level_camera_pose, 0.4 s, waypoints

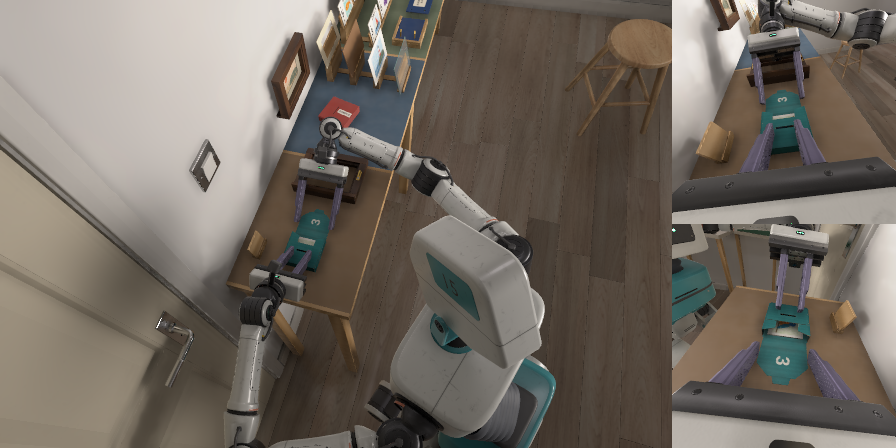R -171 1135 621, -24 59 -77, -96 0 29, 90. L -206 1111 512, 24 57 78, 96 0 -29, 38. Base. Camera 1151, -9 88 47, 100 10 0
R457784405476559423404500529090 L449778378524557578596500471038 B500500500

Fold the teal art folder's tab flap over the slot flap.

R457781404481575437404500529087 L448778378524557578596500471038
